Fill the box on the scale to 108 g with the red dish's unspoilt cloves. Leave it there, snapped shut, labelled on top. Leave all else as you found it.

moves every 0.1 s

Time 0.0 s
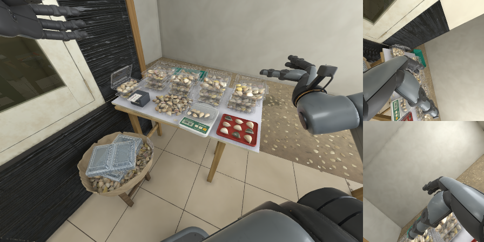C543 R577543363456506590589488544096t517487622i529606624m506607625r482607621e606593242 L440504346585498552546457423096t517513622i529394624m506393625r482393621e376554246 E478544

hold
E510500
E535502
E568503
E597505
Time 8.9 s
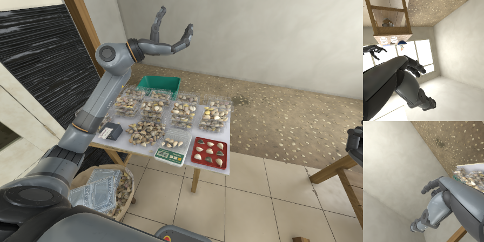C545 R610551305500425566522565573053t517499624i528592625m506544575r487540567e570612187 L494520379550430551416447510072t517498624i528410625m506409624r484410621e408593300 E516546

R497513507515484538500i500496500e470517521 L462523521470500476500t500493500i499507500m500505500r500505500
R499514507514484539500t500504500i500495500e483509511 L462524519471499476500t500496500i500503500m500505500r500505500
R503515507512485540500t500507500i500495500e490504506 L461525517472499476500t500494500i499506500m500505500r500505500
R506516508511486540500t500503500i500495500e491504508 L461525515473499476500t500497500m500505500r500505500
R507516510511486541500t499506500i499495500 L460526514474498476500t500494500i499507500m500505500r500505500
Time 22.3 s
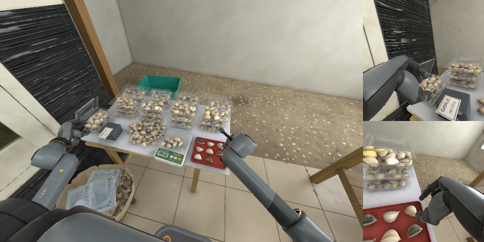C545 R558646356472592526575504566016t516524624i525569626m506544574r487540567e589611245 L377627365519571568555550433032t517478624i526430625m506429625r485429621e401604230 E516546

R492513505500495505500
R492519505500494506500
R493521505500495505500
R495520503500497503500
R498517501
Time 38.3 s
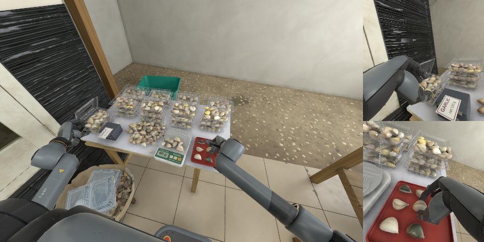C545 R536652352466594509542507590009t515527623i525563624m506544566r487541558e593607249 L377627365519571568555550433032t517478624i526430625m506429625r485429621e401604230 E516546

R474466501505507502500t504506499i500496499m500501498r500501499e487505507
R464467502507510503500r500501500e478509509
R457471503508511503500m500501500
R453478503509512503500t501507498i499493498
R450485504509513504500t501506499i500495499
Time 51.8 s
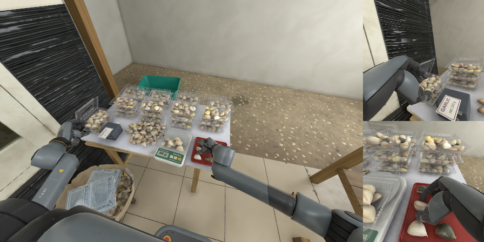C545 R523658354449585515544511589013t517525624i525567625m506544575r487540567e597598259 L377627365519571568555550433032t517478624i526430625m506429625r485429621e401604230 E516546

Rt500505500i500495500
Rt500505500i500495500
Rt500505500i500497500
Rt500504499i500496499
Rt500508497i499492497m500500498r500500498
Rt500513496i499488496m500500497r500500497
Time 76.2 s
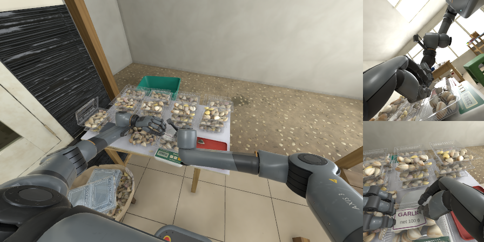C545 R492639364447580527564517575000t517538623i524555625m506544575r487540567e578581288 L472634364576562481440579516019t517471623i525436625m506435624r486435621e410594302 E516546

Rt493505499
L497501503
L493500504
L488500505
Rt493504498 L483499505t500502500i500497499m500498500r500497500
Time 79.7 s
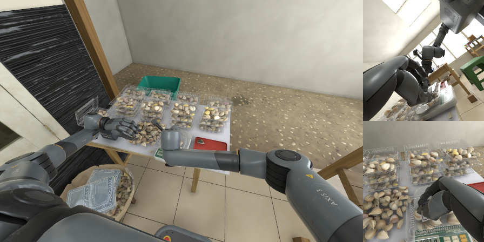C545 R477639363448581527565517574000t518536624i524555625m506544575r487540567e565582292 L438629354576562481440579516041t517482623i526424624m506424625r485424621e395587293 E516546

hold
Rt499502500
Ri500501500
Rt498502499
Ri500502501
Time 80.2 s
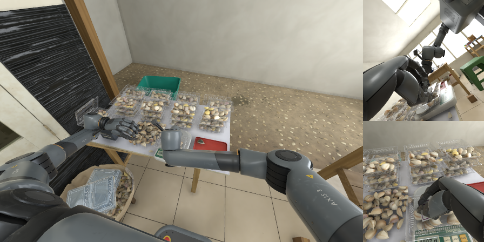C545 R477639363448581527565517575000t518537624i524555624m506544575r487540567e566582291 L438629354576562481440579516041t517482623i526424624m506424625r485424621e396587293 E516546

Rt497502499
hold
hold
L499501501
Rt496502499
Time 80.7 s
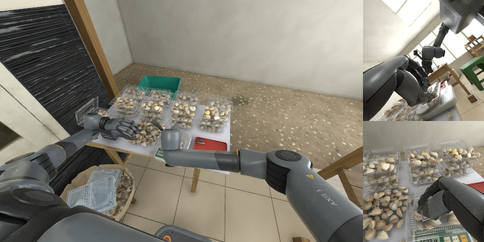C545 R477639363448581528565516574000t518537624i524555625m506544575r487540567e566582291 L438629354576562481440579516041t517482623i526424624m506424625r485424621e396587293 E516546

hold
Ri500503501
Rt496502499 L500500500
hold
R501505500
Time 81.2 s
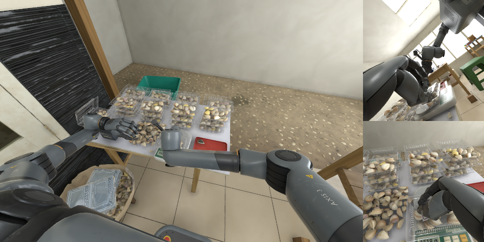C545 R477639363448581528565517574000t518537623i524555625m506544575r487540567e566582291 L438629354576562481440579516041t517482623i526424624m506424625r485424621e395587292 E516546

R501501500
R501495501t495502500e501494503
R501489501e502491504 L500500501
R506484496t499497500i500502499
R517485488502499501500t503496500i500501499
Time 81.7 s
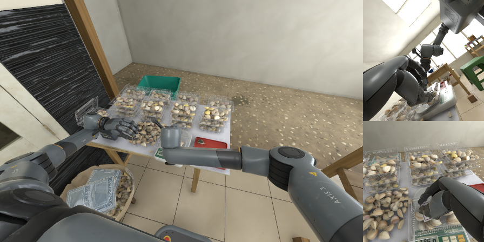C545 R478635362448581527565517574000t513539623i524557626m506544575r487540567e568580292 L438629354576562480440579516041t517482623i526424624m506424625r485424621e396587292 E516546

R528486482503499502500t504495500i500502499
R534485478504498502500t503494500i500504500e543496486
R537484476505498501500t501495500i500505500e546492483
R538484476505498501500t500493500i500506500e545492479
R537484476504498502500e543492475
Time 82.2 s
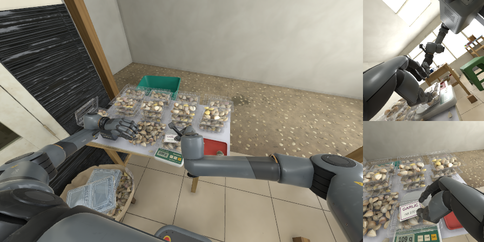C545 R494627352445578531563513577005t517531623i525562625m506544575r487540567e590577283 L438629354576562480440579516041t517482623i526424624m506424625r485424621e395587292 E516546

R535485477504498502500t500493500i500506500e539491473
R529488481503498502500t500496500e531491476
R518492488502499501500t500496500i500504500
R509496494
hold
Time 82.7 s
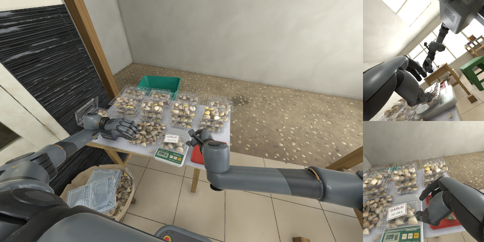C545 R509621343442574534560510579015t516524623i526569625m506544575r487540567e604574273 L438629354576562480440579516041t517482623i526424624m506424625r485424621e395587292 E516546

hold
hold
hold
hold
hold
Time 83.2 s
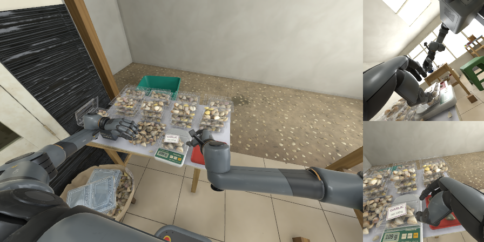C545 R509621342442574534560510579017t516523623i526569625m506544575r487540567e605574273 L438629354576562480440579516041t517482623i526424624m506424625r485424621e396587292 E516546

hold
hold
hold
hold
hold
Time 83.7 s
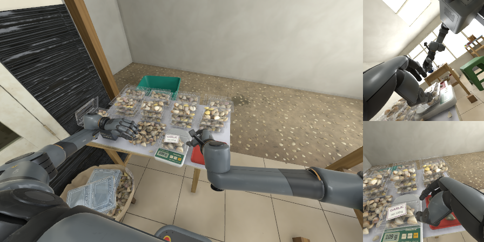C545 R509621342442574534560510579017t516523623i526569625m506544575r487540567e605574273 L438629354576562480440579516041t517482623i526424624m506424625r485424621e396587292 E516546

done
